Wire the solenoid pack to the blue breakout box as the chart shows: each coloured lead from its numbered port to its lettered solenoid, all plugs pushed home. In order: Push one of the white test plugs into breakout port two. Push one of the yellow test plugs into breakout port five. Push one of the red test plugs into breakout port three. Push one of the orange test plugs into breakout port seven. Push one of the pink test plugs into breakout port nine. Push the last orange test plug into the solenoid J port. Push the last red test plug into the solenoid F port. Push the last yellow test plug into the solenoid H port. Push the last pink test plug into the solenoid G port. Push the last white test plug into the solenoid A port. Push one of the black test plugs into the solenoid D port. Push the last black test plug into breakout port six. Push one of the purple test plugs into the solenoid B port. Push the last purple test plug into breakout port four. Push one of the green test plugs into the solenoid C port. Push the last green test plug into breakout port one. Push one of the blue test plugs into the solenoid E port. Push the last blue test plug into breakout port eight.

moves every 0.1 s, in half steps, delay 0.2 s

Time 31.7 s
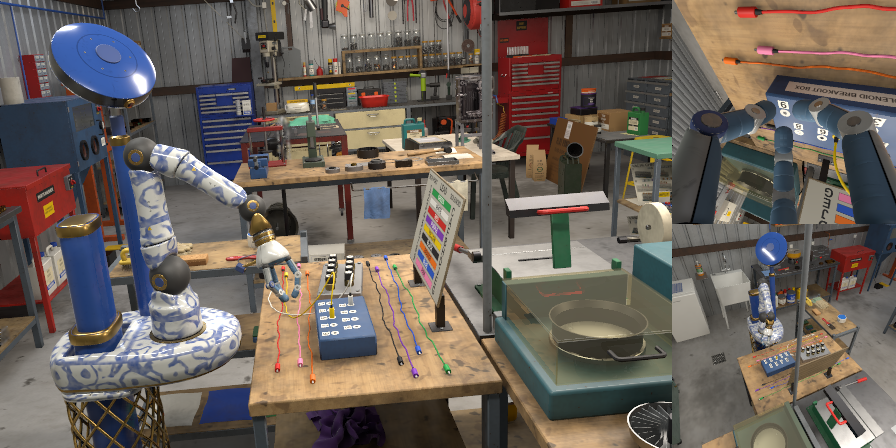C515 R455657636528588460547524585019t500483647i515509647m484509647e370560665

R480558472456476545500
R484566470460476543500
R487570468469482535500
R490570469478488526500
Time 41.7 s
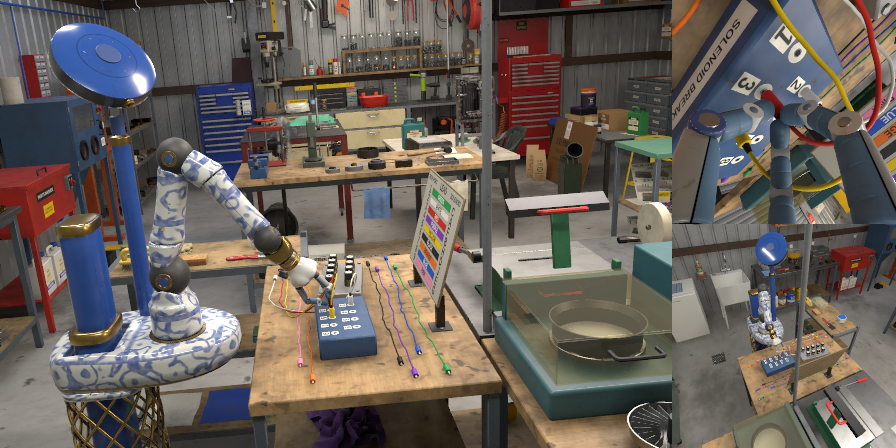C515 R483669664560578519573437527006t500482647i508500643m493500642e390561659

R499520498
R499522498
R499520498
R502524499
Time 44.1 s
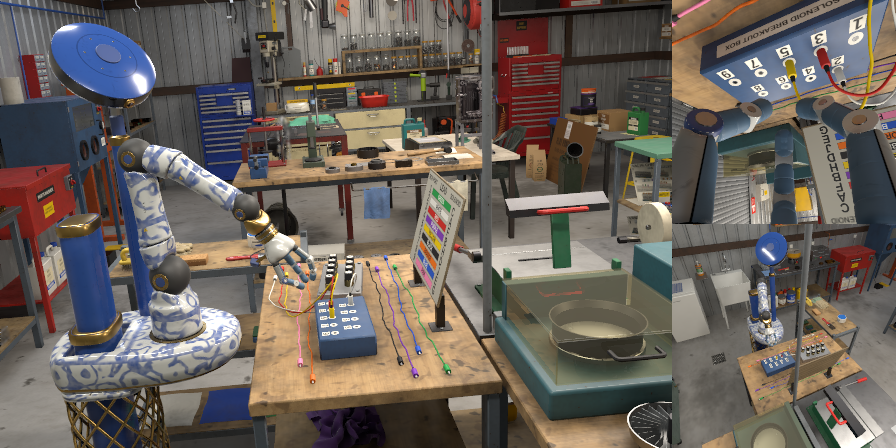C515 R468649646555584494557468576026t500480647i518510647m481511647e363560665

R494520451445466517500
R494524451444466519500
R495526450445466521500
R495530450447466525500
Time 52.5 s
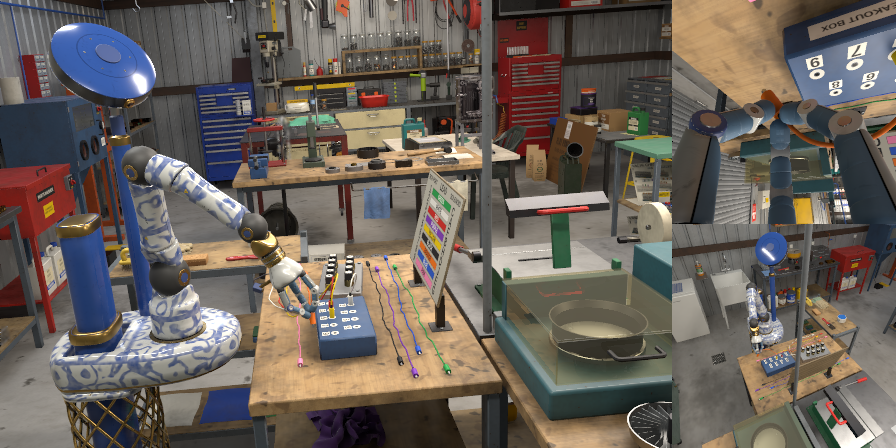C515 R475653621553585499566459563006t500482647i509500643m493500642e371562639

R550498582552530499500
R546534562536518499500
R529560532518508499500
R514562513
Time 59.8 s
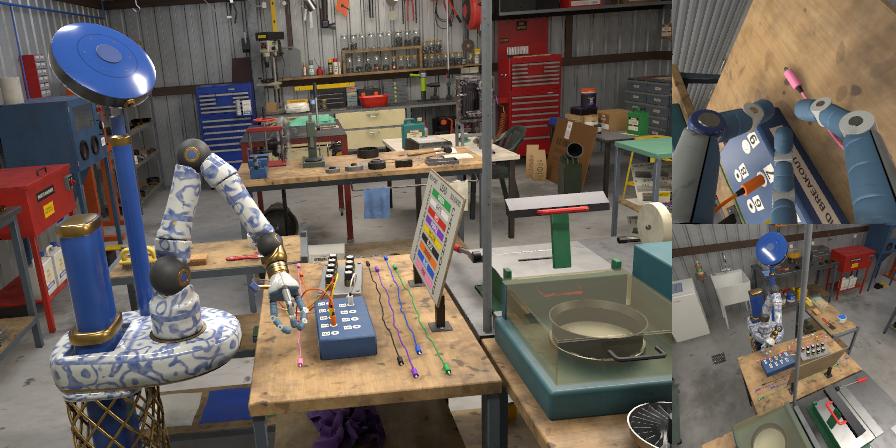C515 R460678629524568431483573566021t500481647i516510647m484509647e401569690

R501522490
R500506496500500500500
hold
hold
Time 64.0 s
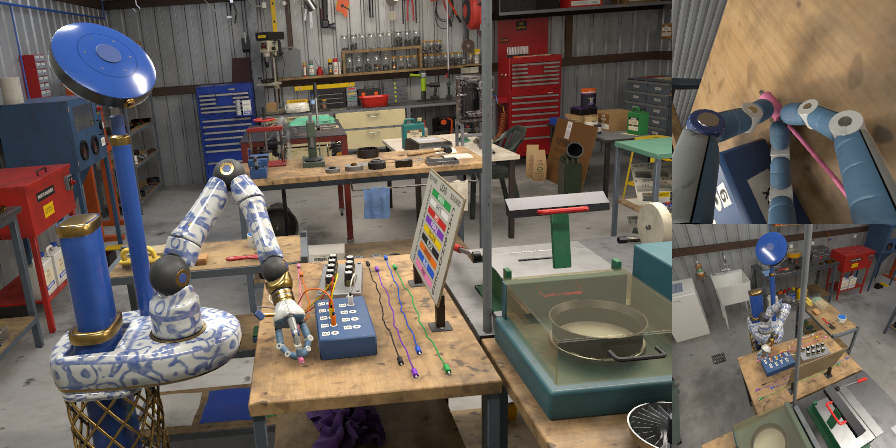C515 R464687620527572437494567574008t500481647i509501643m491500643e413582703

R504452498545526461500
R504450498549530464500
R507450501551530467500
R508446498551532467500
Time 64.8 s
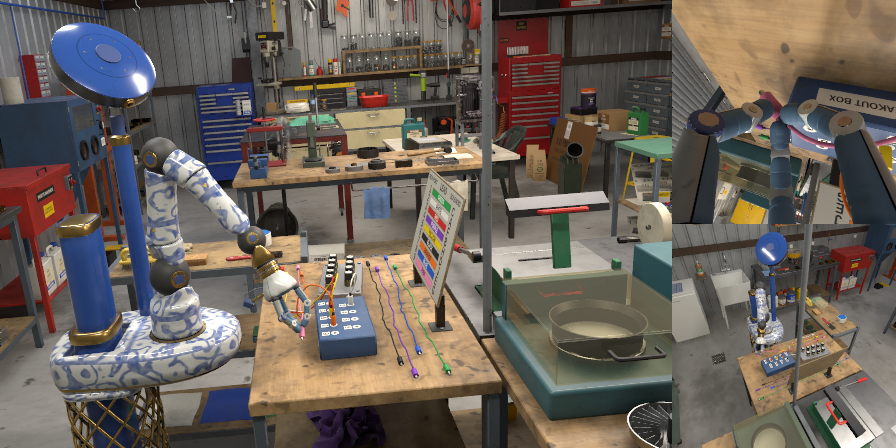C515 R467666620548584476549498587008t500481647i509500643m491501643e381560656

R525442504558532481500
R534442508558530484500
R542450509558528489500
R556478515556526490500
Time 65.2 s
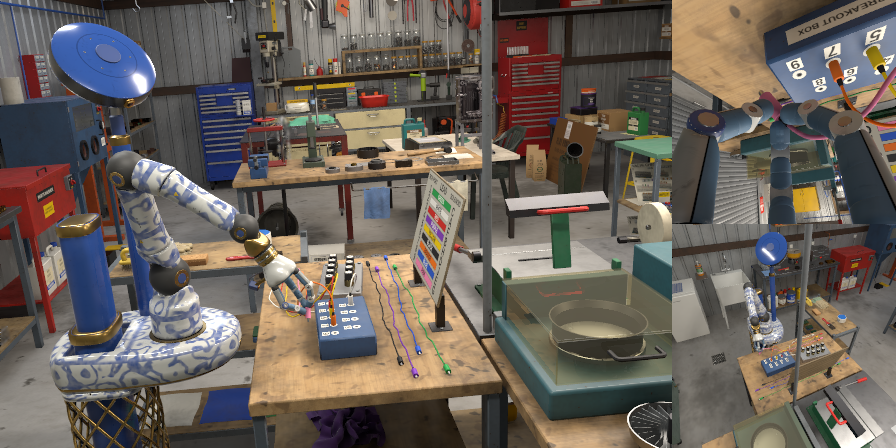C515 R473652622559581503565451558008t500481647i509500643m491501643e364565630

R565510519550522491500
R553542517531514494500
R530564509512506498500
R512560505
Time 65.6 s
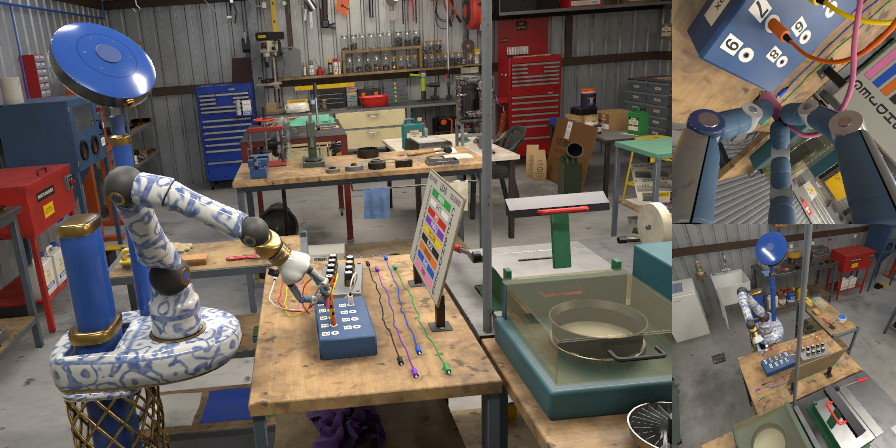C515 R485653626564574521569432526008t500481647i509500643m491500643e371572616

R504546503
R500524500
R500508500
hold
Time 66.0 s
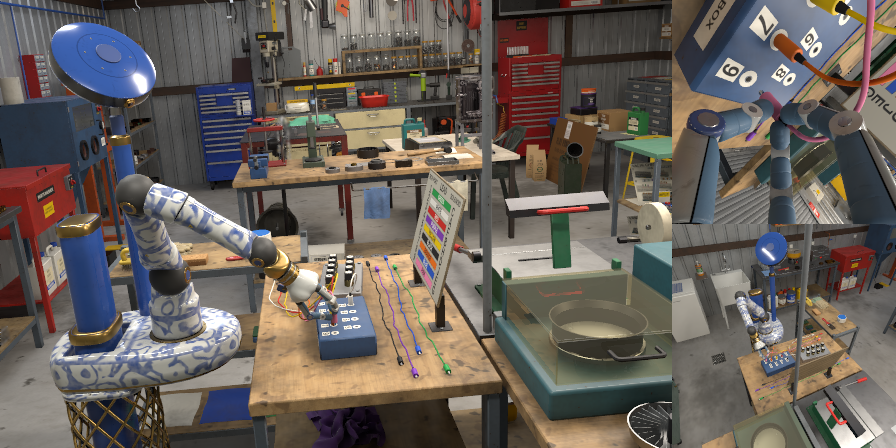C515 R487663627565573521569432525008t500481647i509500643m491500643e377575611

hold
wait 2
R499498498
hold
hold
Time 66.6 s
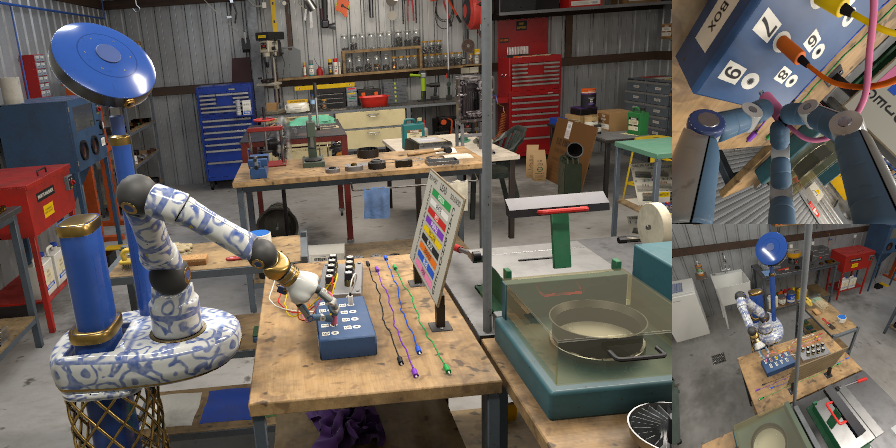C515 R487664627565573521569432525008t500481647i509500643m491500643e377575612

hold
R500508500502500499500
R497516499504500498500
R499516498
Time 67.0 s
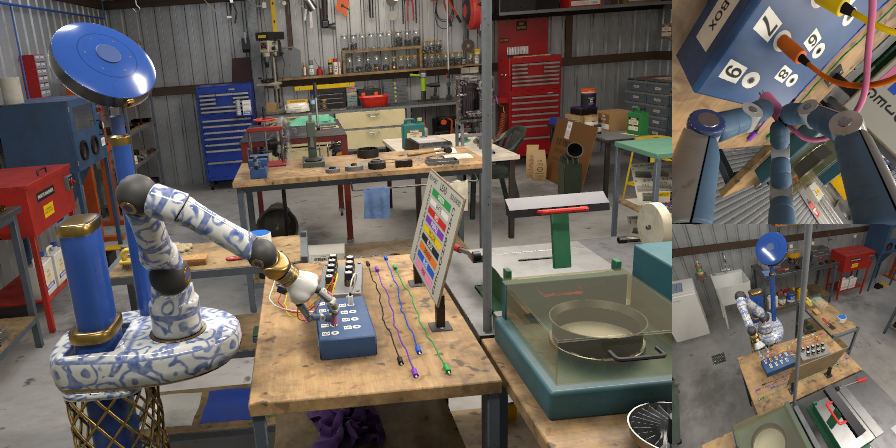C515 R487664627565573521569432525008t500481647i509500643m491500643e377575611

R499514498
R500512500
R500508500
R498508501
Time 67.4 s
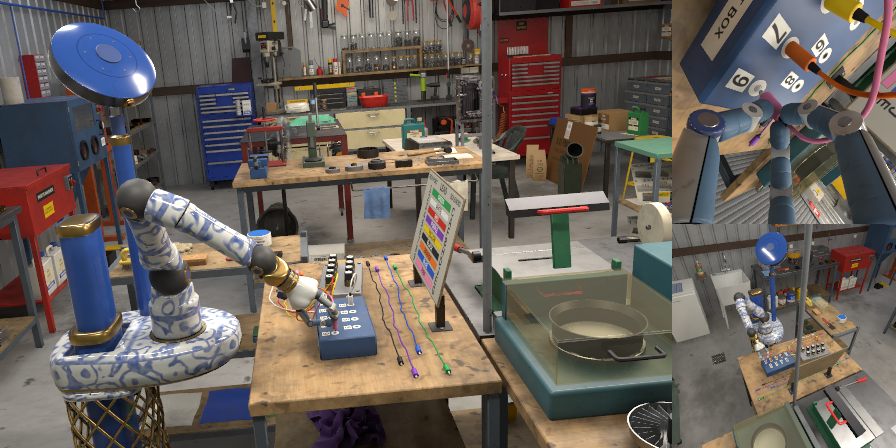C515 R487668626565572522568431524008t500481647i509500643m491500643e377577609

R498508501
R500506500
R500504500501500502500
hold
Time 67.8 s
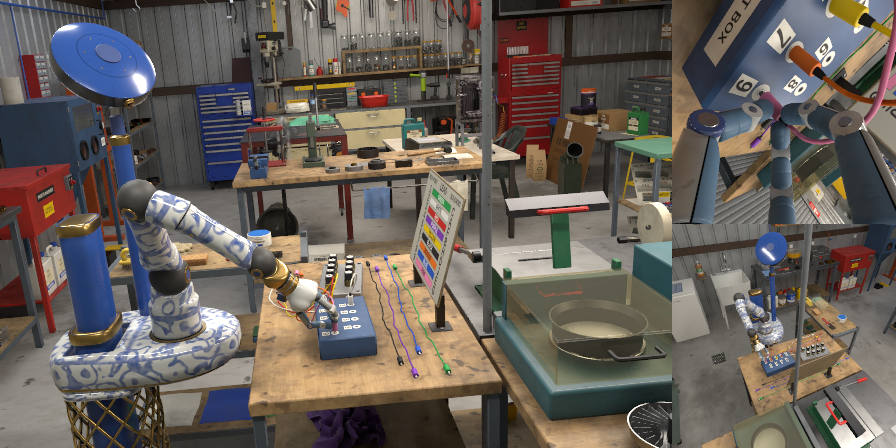C515 R486669626566572522568431524008t500481647i509501643m491501643e378577608

hold
R499508498
R497514499
R497518499
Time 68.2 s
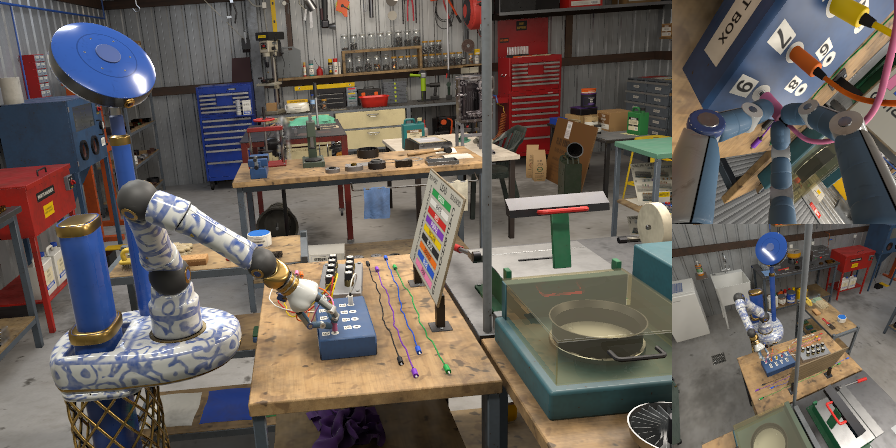C515 R486669626565572522568431524008t500481647i509501643m491501643e378578608

R497520499
R497522499
R500520500i482493488m517494489
R500518500501500502500
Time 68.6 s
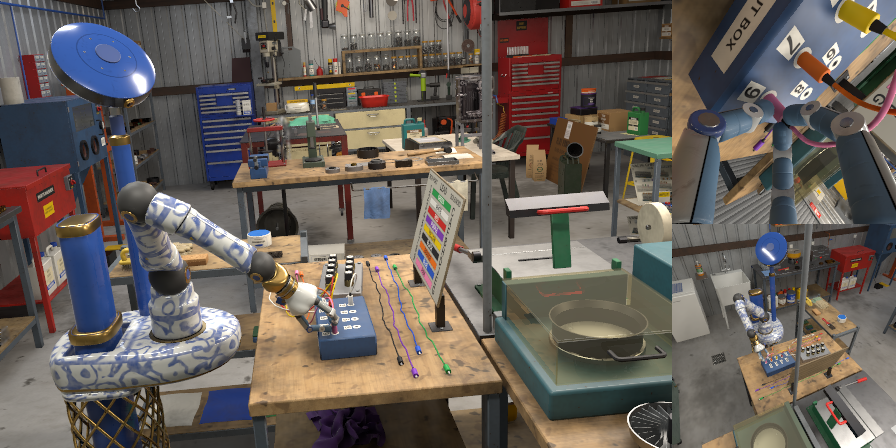C515 R486671626566572522568431524009t500481647i509504643m491504643e378579607

hold
hold
R504500503i503501502m496502503
R506488503i509504504m491504504
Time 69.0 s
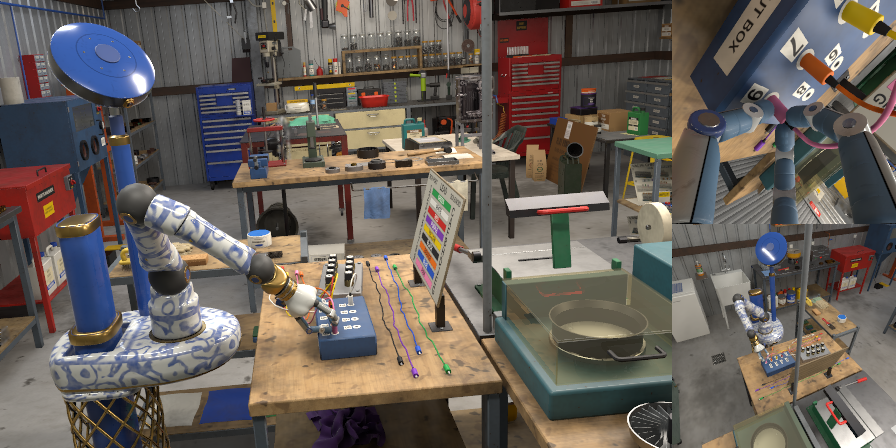C515 R485672626566572522568430524010t500481647i509506643m491506643e378579606

R506488503i511506505m490506505
R503490501
R489476497i502501501m498501501
R473456492t500502499i498499499m502499499
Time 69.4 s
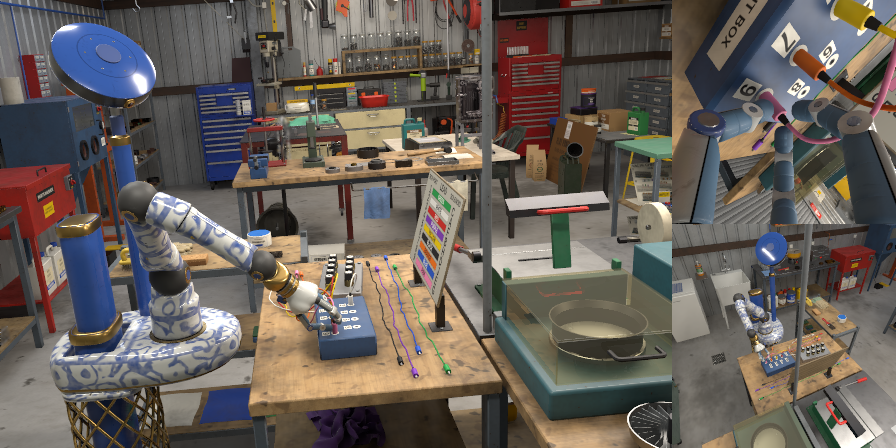C515 R486670626565572523568431524022t500481647i517509647m484509647e378578607

R458436491501502502500
R450426493504502503500t500501500
R435420506511506508500
R421424523517510514500
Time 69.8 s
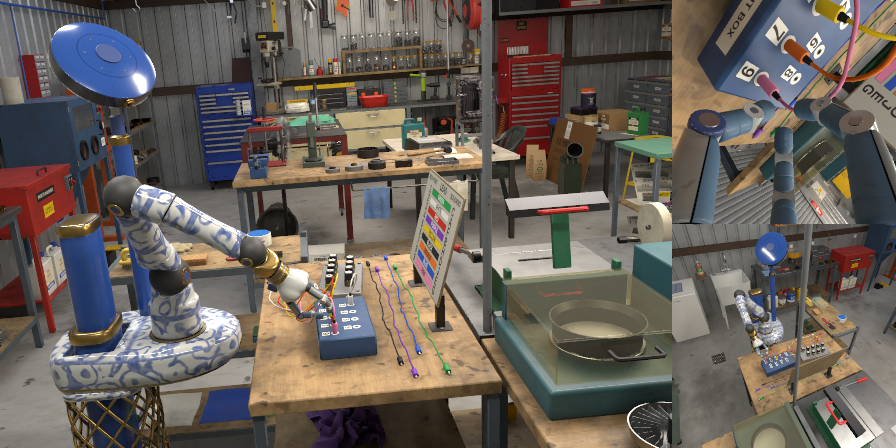C515 R480658625565573522569431523021t500482646i516509647m484509647e369575611

R416440546525514520500
R412458564532520526500
R416476580537524530500
R424488590538526532500e446516518
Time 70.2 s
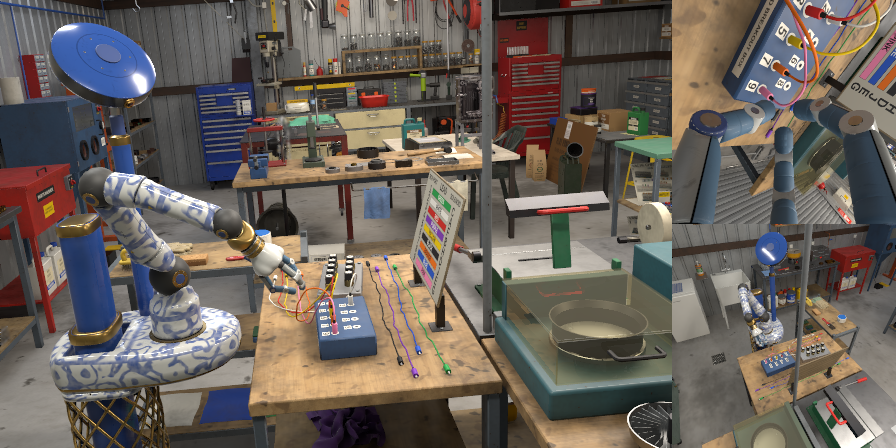C515 R462643632559576527578438506020t500482647i516509647m484509647e350571624

R433498599538526536500e458526486
R441504604536528537500e476526470
R455512609536530540500e501518461
R467516614534530541500e529508457
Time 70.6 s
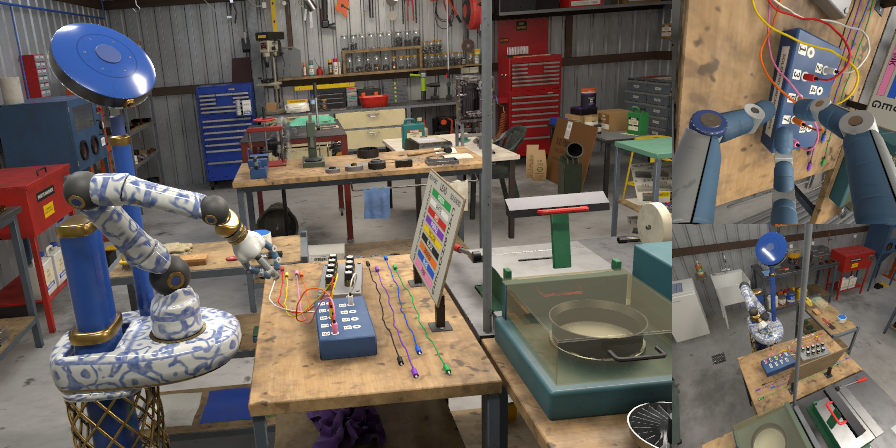C515 R444642656545581539589465471020t500482647i516509647m484509647e337575628

R478520617532528542500e556496460
R488522619531528540500e575476483
R500526621529530541500e591458516
R508528619528528542500e603452541
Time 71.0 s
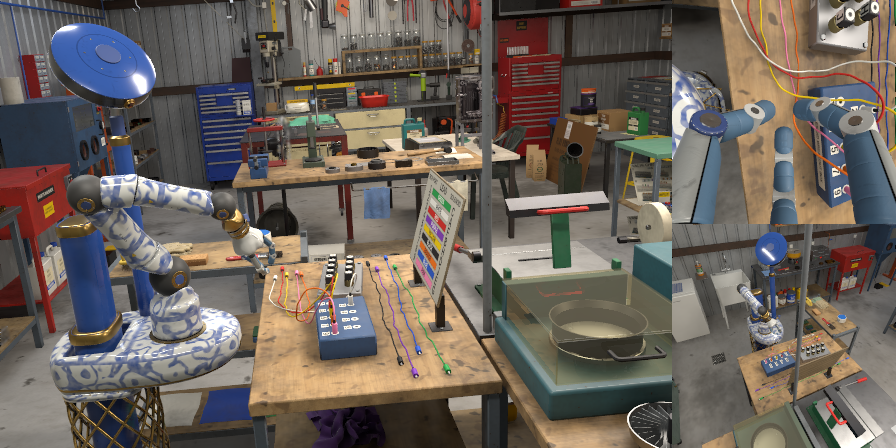C515 R439646682529582550585502447020t500482647i516509647m484509647e348573623

R516528617525526541500e610456558
R524528617522526540500e611462576
R527532615521526539500e604468605
R530536612519524538500e583476655
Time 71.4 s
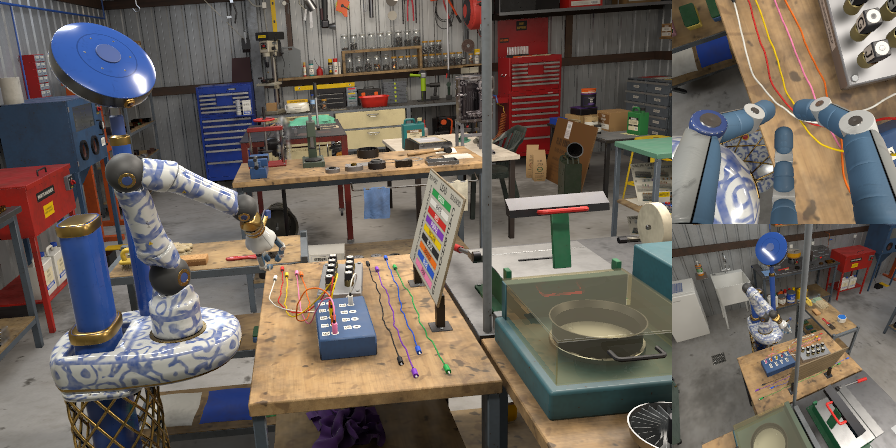C515 R442652708514579559566537435020t500482647i516509647m484509647e371563637

R533536605515522535500e554494710
R536534603516522532500e537524724
R538538602515522531500e544550695
R539546604513520532500e554564655
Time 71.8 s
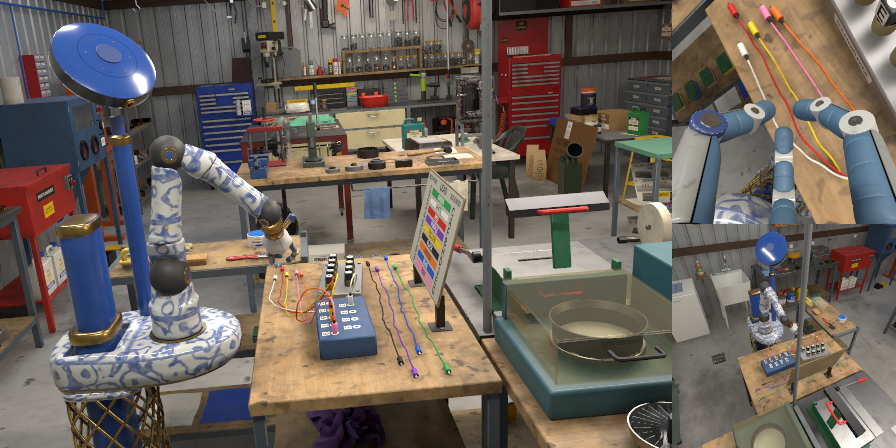C515 R449660732503575566541559431020t500483647i516509647m484509647e385562678

R536556603513518532500e558572626
R533562596511516528500e550582612
R526560580509512520500e536578590
R517556564506510515500e523572574
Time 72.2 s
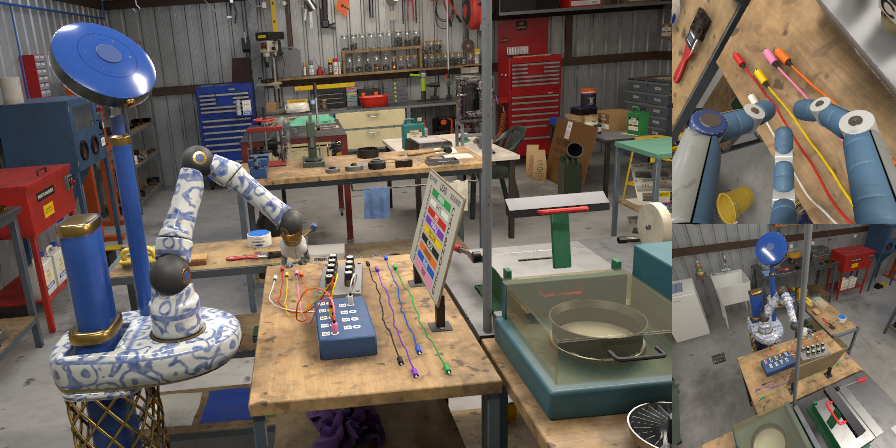C515 R456671754494570571517571432020t500483647i516509647m484509647e396578708

R509548545505506509500e514558554
R503540530504504503500e506544540
R502524515e500528525
R501508506
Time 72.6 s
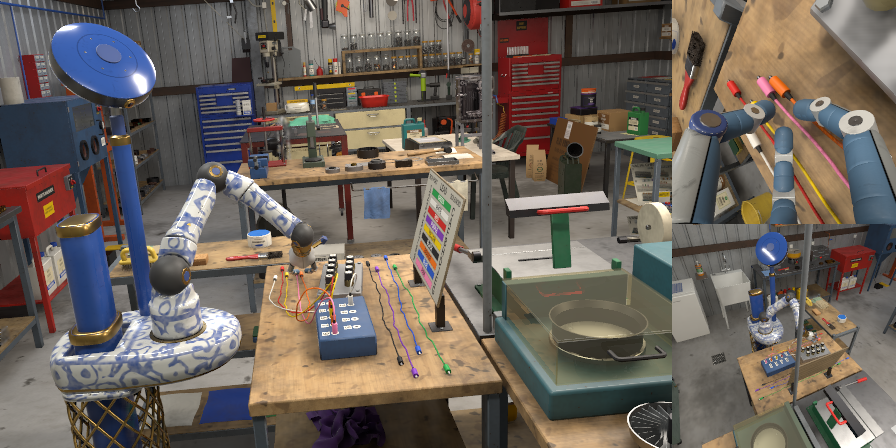C515 R459682765491567574508574433020t500483647i516509647m484509647e400591721

hold
hold
R498502508
R498506517
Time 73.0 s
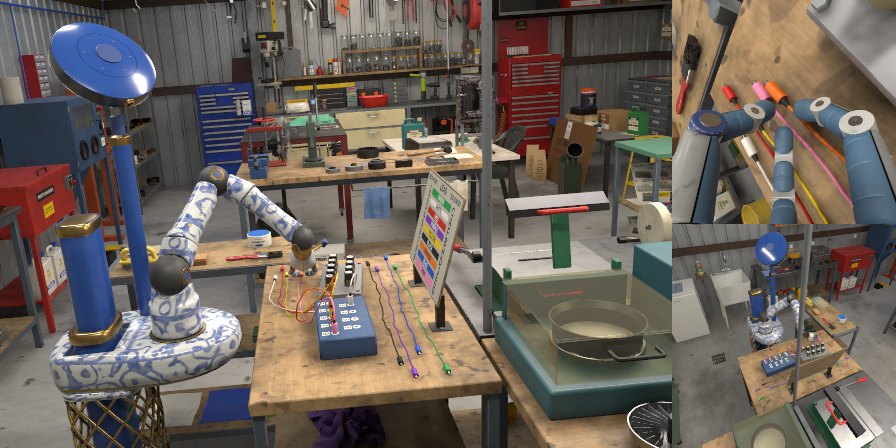C515 R459683766492567574508574434020t500483647i516509647m484509647e400592722

R499510523500498500500
R498514526e496522518
R498518522e493528524
R498520517500500500500e494528522
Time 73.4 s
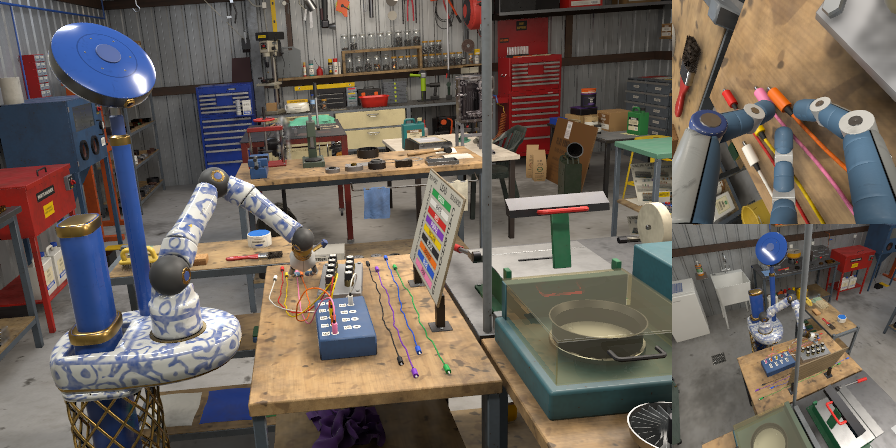C515 R458685771491567574508574434020t500483647i516509647m484509647e399595725

R499518510e499520514
R500514504
hold
Ri500503501m500503501
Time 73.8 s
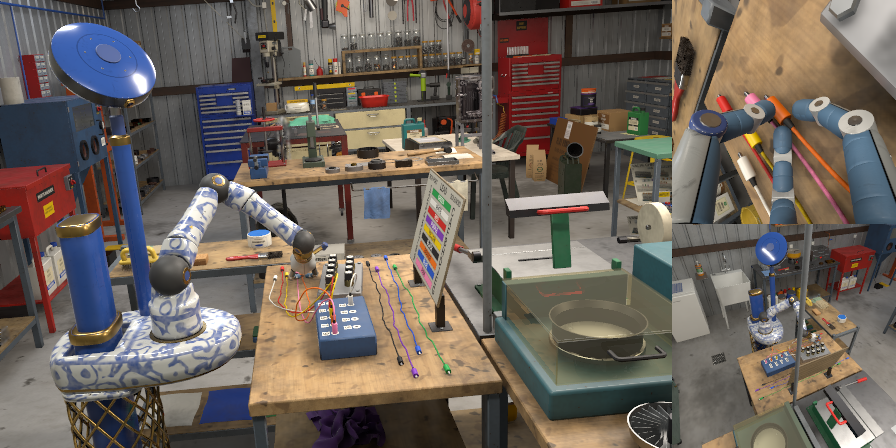C515 R458688773491567574508574434018t500483647i515507646m485506646e399599728

Rm500505501
Ri501504501
Ri501505502m500506502
R499510503
R499514503i501506502m500507502
hold
